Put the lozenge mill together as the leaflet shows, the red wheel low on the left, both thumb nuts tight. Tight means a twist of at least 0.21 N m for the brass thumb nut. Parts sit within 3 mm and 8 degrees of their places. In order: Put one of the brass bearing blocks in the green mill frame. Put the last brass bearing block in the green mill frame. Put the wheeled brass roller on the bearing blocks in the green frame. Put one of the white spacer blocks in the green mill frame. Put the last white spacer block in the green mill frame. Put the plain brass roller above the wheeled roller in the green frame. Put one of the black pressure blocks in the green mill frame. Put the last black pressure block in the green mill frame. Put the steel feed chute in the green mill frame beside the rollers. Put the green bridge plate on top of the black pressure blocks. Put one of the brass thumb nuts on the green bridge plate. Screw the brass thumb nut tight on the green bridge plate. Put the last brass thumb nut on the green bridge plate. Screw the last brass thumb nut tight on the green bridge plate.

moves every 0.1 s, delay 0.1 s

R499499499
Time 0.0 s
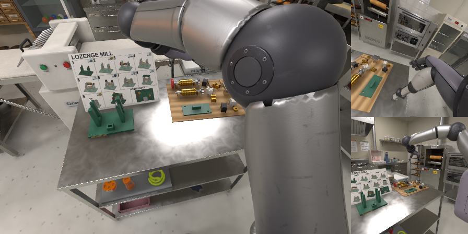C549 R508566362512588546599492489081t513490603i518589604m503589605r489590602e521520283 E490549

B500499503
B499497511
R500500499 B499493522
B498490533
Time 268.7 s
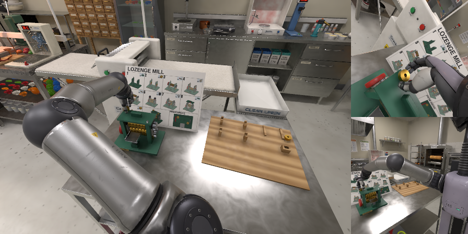C540 R445609396499600498486501599035t512516604i520564605m506564605r492534556e451545302 E422540

R499498498502431501500e566485546
R499497499502430501500
R499498499502430501500
R501498499501432501500
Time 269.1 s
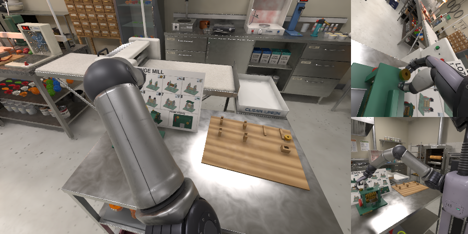C540 R444609396500600499420501560037t512515604i520564605m506564605r492534556e472536316 E422540

R503499499501443501500
R505499500500458501500t500502500i500498500m500498500
R504499499500476500500t500505500i500495500m500495500
R502499498500489500500
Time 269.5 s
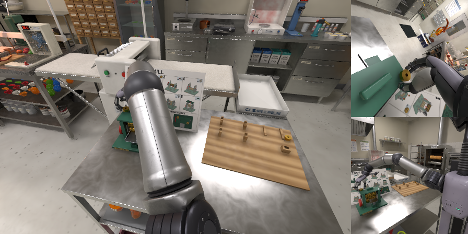C540 R444609395499600500400499496036t512515604i520564605m506563605r492534556e482549329 E422540

R501499498t500504500i500499500m500495500
R501499498500501500500t500504500i500501500m500501500
R501499498500517500500e493481489
R500500498500537500500i500497499m500497499
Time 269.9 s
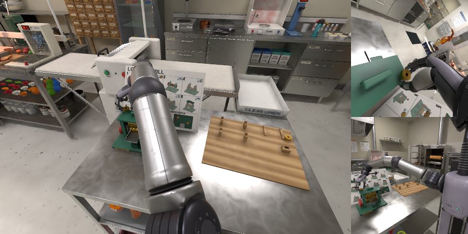C540 R444609396499600500401499486029t512520604i520562605m506560606r492534556e483552331 E422540

R500499498500554499500t501514496i499490498m499490497r500500498
R501498498500562499500t503528489i498483496m499483494
R502498499500566499500t506536482i498480494m499481492r500500497e464470458
R502498499500567499500t506534483i498482494m500483493
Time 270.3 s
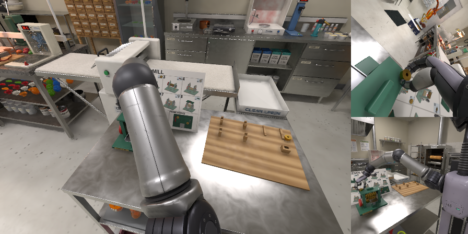C540 R444610395500600500407500536021t511524604i520558605m505557604r492534554e478539322 E422540

R502498499500567499500t505532484i498482494r500500498
R502498499500567499500t504528487i497484495m499486494r500500498e430526455
R501499500501566500500t504523491i497487497m498488496r500500498
R501499500501565500500t503517495i497490498m499492498r500500498
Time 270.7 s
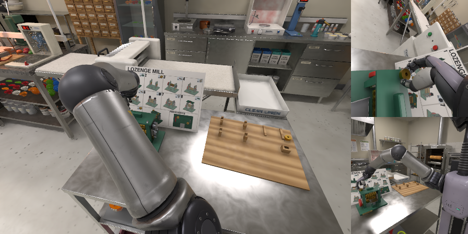C540 R445610395500600499458501591019t512525604i521558605m506555604r492534552e460538307 E422540

R500499501501564500500t501510497i498493499m500497499r500500498
R501500501500565499500t500508498i499496499m500499500r500500498e471571497
R501500501500566499500t501507498i500498499m500501500r500501498
R502500500500567498500t502506499i500499500
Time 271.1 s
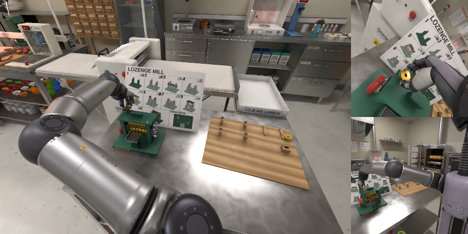C540 R444609396499600499530501595022t512521604i520556605m505554605r492534549e442558299 E422540

R503500500500559498500t503505499i500501500r500501500
R503499500500545498500t505511498i500499500m500499500
R504499500500529498500t505515497i499496499m500496499
R504499500500516499500t504517496i499494499m500494498r500501499
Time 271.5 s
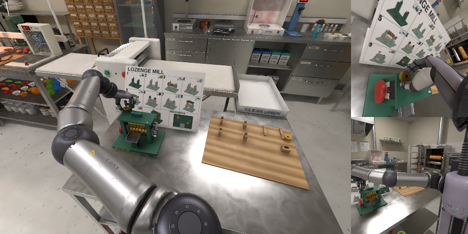C540 R444610396499600500583501556024t510520604i520556605m505555605r492535548e446570309 E422540

hold
Rt504516496i500496499
Rt504514497i500497499m500496498
R504499501499501500500t504512497i500498499m500497498
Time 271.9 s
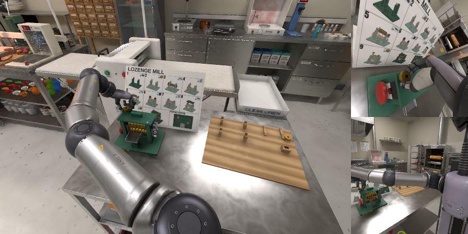C540 R444609396500600500590500544022t510520604i519555605m505554605r492536547e448571313 E422540

Rt504511498i500499500m500498499
Rt504510498
Rt504512497
Rt503509498
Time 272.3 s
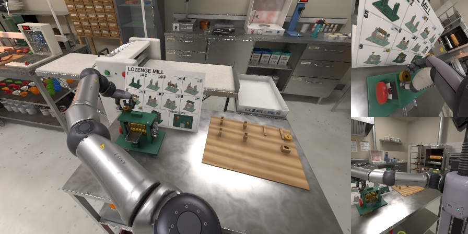C540 R444610396500600500590500543022t510520604i520555605m505554604r492536547e449571314 E422540

Rt501503500i500499500m500499500
Rt500499500i500501500m500501500
R503499500t500498500i500503500m500503500
Rt501498500i500505500m500504500
Rt501498500i500505500m500506500
